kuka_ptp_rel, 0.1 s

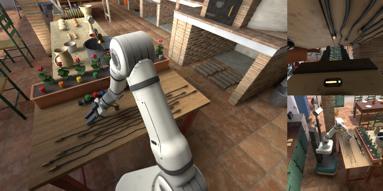R joints -19 36 115 75 58 34, 466 333 850, -20 79 -57, -97 -25 -1, 32. Torso joints 413. Base. Camera 3 131 1446, 68 -16 -71, -23 -97 0

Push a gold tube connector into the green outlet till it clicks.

PTP_REL {A1 -0.85, A2 0.96, A3 -0.15, A4 1.27, A5 -0.53, A6 -0.89}
GRIP(19.6)
